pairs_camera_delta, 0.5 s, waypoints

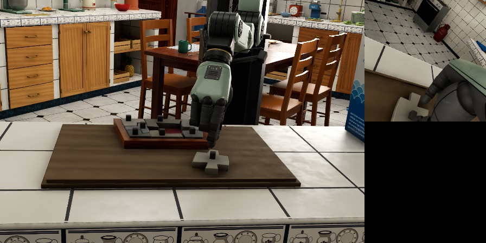R 70 34 989, -7 95 31, -26 28 -92, 13, tips 19 33 148, 20 79 150, 8 52 89, -13 48 79. Base. Camera 1325, 6 -95 -31

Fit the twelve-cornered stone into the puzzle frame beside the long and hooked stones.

position x=-2 y=+30 z=+9 rotation rx=+0.2 ry=+0.0 rz=-0.3 grip=-8 thumb thumb_x=+1 thumb_y=+5 thumb_z=+0 index index_x=+1 index_y=-8 index_z=+0 middle middle_x=+0 middle_y=+0 middle_z=+0 ring ring_x=+0 ring_y=+0 ring_z=+0 | base forward=+0 left=+0 turn_left=+0.0
